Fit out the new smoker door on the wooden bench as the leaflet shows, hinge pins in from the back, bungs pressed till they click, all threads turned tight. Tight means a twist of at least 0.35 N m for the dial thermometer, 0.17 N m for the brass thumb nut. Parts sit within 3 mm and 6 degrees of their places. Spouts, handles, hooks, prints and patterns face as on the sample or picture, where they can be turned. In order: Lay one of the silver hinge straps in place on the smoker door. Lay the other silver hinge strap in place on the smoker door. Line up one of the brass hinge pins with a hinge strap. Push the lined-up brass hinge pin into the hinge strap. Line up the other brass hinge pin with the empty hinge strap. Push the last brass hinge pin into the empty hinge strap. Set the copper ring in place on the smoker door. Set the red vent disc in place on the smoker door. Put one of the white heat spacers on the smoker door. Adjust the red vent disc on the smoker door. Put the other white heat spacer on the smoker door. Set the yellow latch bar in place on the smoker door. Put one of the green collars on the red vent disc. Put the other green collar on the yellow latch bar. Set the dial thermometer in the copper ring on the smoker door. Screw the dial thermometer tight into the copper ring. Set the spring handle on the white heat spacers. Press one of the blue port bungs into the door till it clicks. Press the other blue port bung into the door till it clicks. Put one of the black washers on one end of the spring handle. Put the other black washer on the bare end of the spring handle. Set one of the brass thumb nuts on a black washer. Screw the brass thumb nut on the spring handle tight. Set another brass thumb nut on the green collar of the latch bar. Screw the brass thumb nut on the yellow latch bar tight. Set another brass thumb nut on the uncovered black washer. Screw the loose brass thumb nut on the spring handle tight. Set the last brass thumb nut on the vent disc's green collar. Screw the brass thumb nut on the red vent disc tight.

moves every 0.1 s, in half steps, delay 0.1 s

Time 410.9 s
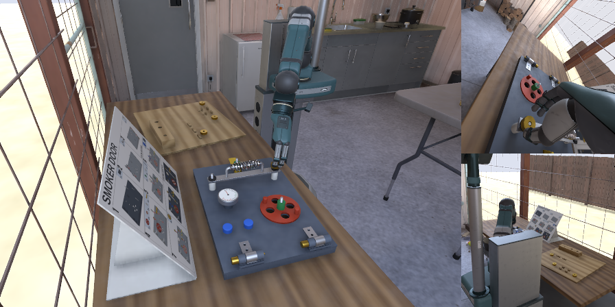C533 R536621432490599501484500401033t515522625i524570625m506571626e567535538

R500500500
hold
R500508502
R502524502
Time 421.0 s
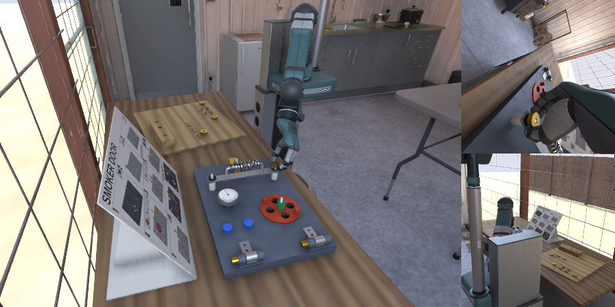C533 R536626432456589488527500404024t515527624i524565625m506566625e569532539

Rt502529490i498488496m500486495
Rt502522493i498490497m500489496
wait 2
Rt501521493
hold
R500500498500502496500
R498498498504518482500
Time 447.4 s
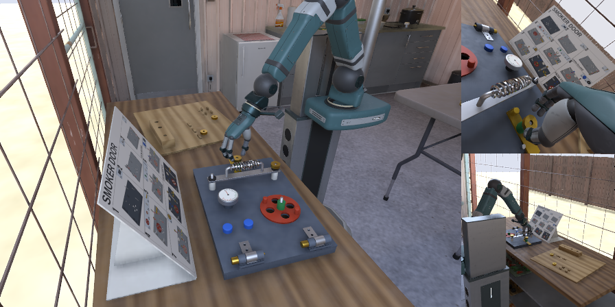C533 R505625444500600500416500446033t515523624i524570625m507571625e579510496

R500508500
R500518500
R500518484500496500500
R501510460500492500500
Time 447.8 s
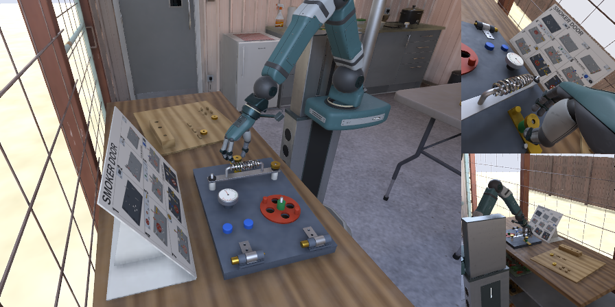C533 R505627443500600500416500445033t515523624i524570625m507571625e578510496

R487502452
R469500461t500502500
R458500483500502500500
R454500509500506500500
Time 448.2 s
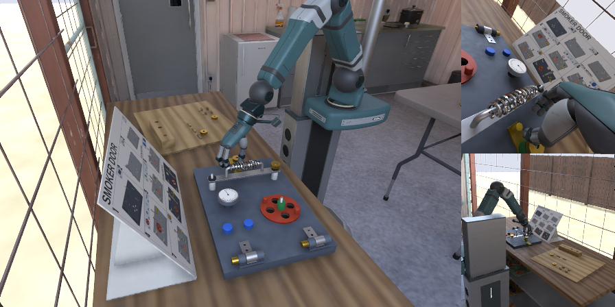C533 R501628435501600500418501443034t516522624i524570625m507571625e575514491

R463500531500508502500
R483500546500510502500
R507500548500508500500
R529500539
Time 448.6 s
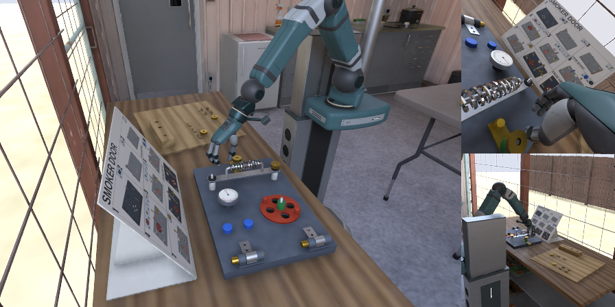C533 R495628443500600500414500449030t515526624i524570625m507571625e573514494

R544500519500498500500t500496501
R548500493500494500500t501495501
R539500469500490500500t503495501
R521502450500488500500t504498500
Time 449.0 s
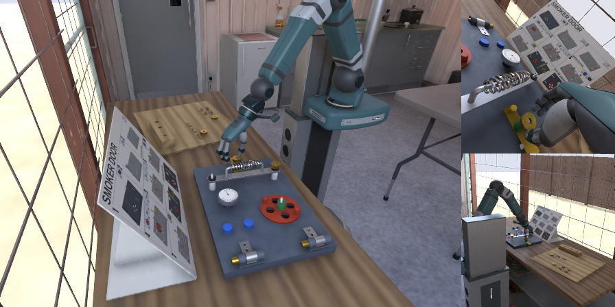C533 R504628443500600500416500445036t512520625i524570625m507571625e577511495

R495502450t504501500
R471500459t503503499
R458500483500502500500t502504499
R454500509500506500500
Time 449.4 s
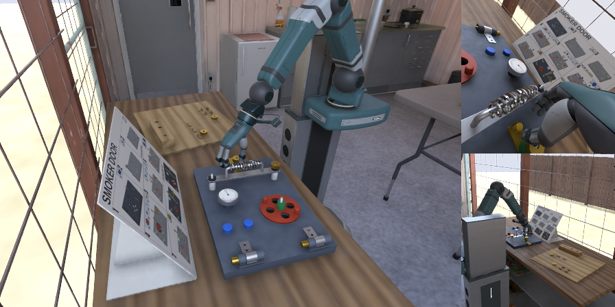C533 R501628435500600500418500443035t517521624i524570625m507571625e575514491

R465500531500510500500t499502500
R481500546500510502500t497501500
R507500548500506502500t496499501
R531500539
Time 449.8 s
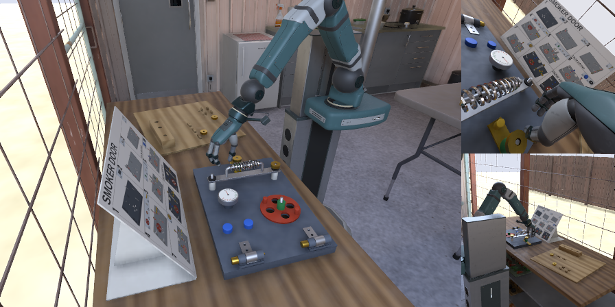C533 R495628442500600500414500448030t517526624i524570625m507571625e572515493

R544500519500498500500t498495501
R548500493500494500500t500495501
R537500469500492500500
R519500450500490498500t504499500
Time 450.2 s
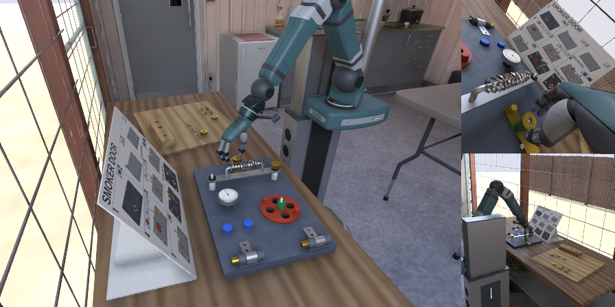C533 R504628444500600500416500446035t511521625i524570625m507571625e576512495

R495502450500492498500t505501500
R471500459t504503499
R458500483500502500500t502505499
R454500509500506500500
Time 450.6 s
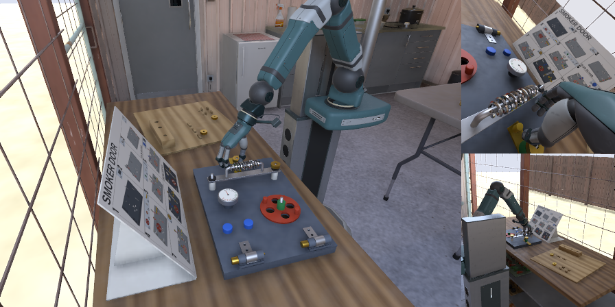C533 R501628435500600500418501443035t516521625i524570625m507571625e575514491

R463500531500510500500t498502500
R481500546498510502500
R507500548500508502500t497499500
R531500539
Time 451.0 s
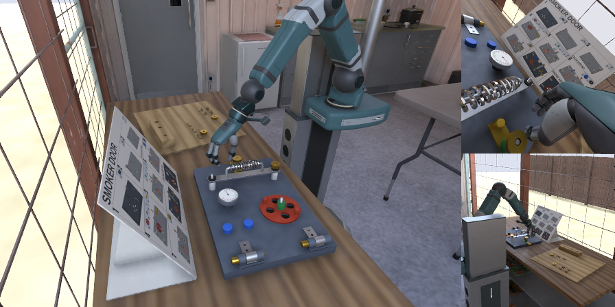C533 R495628443500600500414500449030t515526624i524570625m507571625e573514494

R544500519500498500500t499496501
R548500493500494500500t501495501
R537500469500490500500
R519500450500488500500t504499500
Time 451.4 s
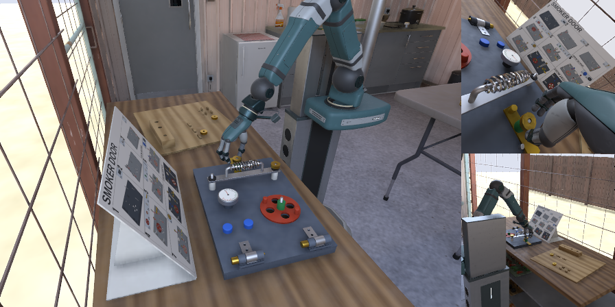C533 R504628444500600500416500446035t511521624i524570625m507571625e576512495

R495502450t504501500
R471500459t503504500
R458500483500502500500t502505500
R454500509500506500500t500504500
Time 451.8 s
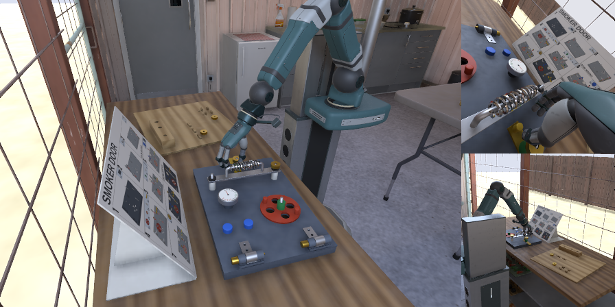C533 R499628435500600500418500443034t517521625i524570625m507571625e574515491

R463500531500508500500
R481500546500510500500t498500499
R507500548500508500500
R529500539t498498500
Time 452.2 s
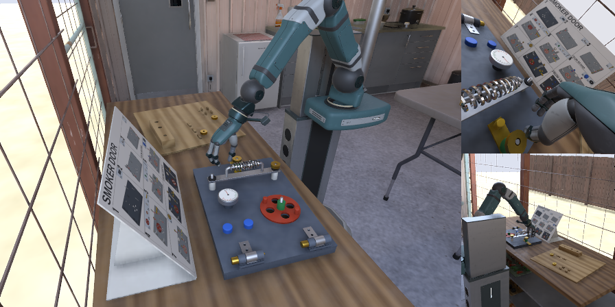C533 R495628442500600500414500448030t516526624i524570625m507571625e572515493

R544500519500498500500t499495501
R548500493500494500500
R539502469500490500500t503495501
R521500450500488500500
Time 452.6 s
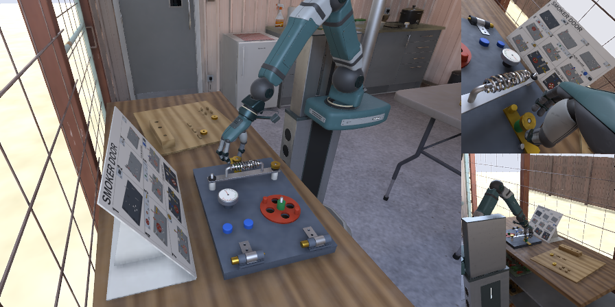C533 R503628444500600500416500446035t512521624i524570625m507571625e576512495

R495500450t504501500
R471500459t503503500
R458500483500502500500t501504499
R454500509500506500500
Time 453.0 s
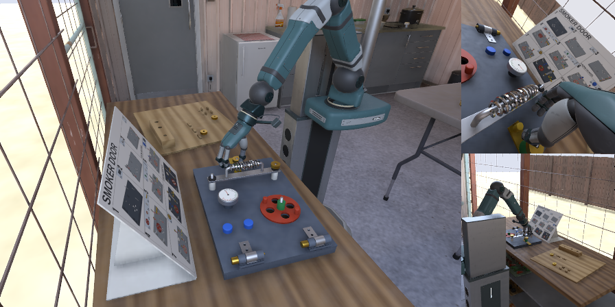C533 R501629435500600500418500443036t517520625i524570625m507571625e575514491

R463500531500508500500t499502500
R481500546500510500500t497501500
R507500548500508500500
R529500539t498498500
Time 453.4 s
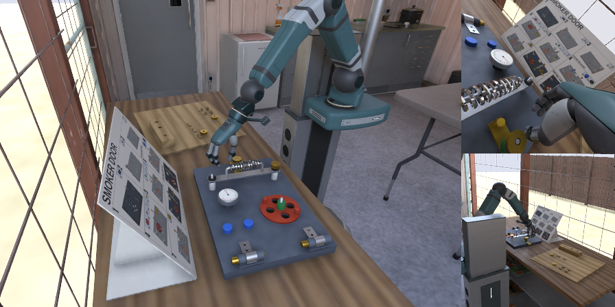C533 R495628443501600500414501449029t515527624i524570625m507571625e572514494

R544502519500498502500t499496501
R550502493500492500500t500494501
R539500469500490500500t502495501
R521500450500490500500t506497501
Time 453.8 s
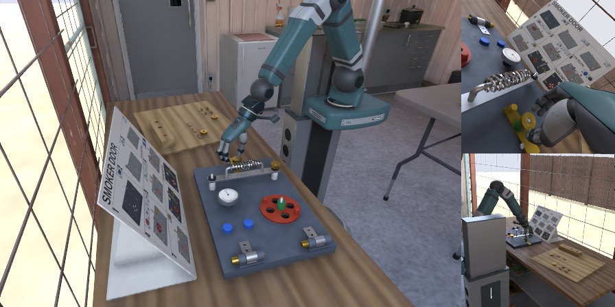C533 R504629443500600500416500445036t511520624i524570625m507571625e577512495

R495500450500492500500
R471500459t504503500
R468488471t502504499
R480472480t500505499
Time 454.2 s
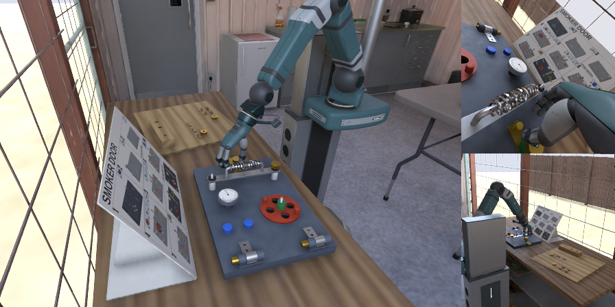C533 R501628435500600500418500442037t517519625i524570625m507571625e575514491

R500472502t499503499
R518486528500504500500t498501500
R525498546500506500500
R525504550500506500500
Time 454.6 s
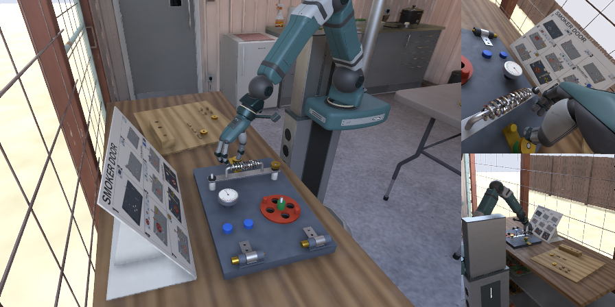C533 R502624438500600500417500444033t516523624i524570625m507571625e576512493

R517502536
R508500516
hold
hold
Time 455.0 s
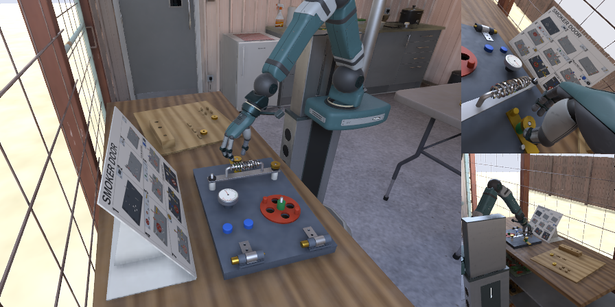C533 R505624444500600500416500445033t516523624i524570625m507571625e580510497

R500502500
R502516502
R502528500
R500520478500496500500
R497506454500492500500
